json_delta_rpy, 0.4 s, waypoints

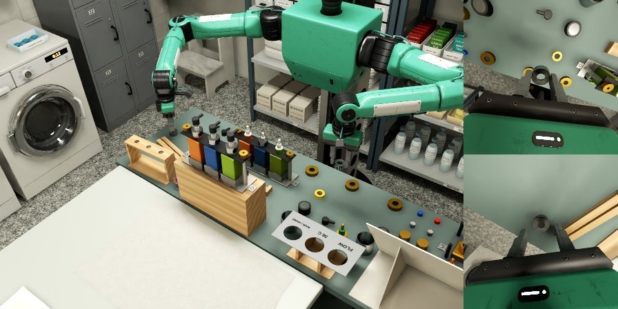R 576 -399 51, 0 0 -100, 68 74 0, 52. L 515 322 172, 0 1 -100, 21 -98 -1, 35. Base. Camera 1535 810 1162, -56 -52 -65, -64 77 -7

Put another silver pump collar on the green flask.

{"right": {"position": {"x": -0.6, "y": 0.0, "z": -0.6}}, "left": {"position": {"x": 8.7, "y": -115.2, "z": 34.7}, "rotation": {"roll": -0.1, "pitch": 0.1, "yaw": 29.0}, "grip": 0.26}, "base": {"forward": -0.1, "left": 0.4, "turn_left": 0.0}}
